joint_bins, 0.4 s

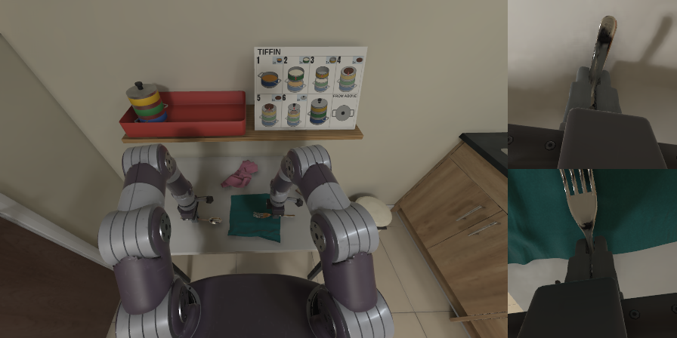R joints -13 45 29 86 -1 20 -76, 450 -101 37, 0 -1 -100, 100 0 0, 7. L joints 12 41 32 90 -1 18 79, 429 267 39, -2 0 -100, 100 0 -2, 9. Torso joints 709. Base. Head 0 48. Camera 22 1 833, 67 0 -74, 0 -100 0

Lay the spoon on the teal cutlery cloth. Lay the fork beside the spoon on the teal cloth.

104 142 120 109 128 140 152 0 123 128 127 127 128 131 133 0 128 128 128 128 128 128
